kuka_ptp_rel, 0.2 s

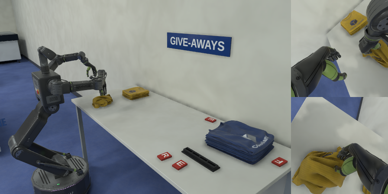R joints 84 6 -82 67 85 -82 -14, 508 36 75, -11 -40 -91, 25 88 -41, 28, tips 15 25 124, 21 68 125, 4 69 125, -12 69 122, -27 71 110. L joints 115 49 -94 107 86 -84 58, 486 196 243, -14 -1 -99, -99 1 14, 59, tips 15 -10 124, 21 -84 126, 4 -84 125, -13 -84 121, -27 -87 109. Torso joints 348. Base. Camera -386 -2026 828, 53 78 -34, 82 -57 -3

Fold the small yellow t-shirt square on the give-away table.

R: PTP_REL {A1 0.30, A2 0.29, A3 0.25, A4 0.52, A5 0.17, A6 -0.40, A7 0.24}
R: GRIP(18.9)
R: SET_thumb({thumb_x 0.9, thumb_y 10.1, thumb_z -1.8})
R: SET_index({index_x 0.0, index_y -4.1, index_z -1.0})
R: SET_middle({middle_x 0.0, middle_y -3.1, middle_z -1.0})
R: SET_ring({ring_x 0.0, ring_y -4.4, ring_z 0.0})
R: SET_little({little_x 0.0, little_y -5.2, little_z 0.0})
L: GRIP(59.0)
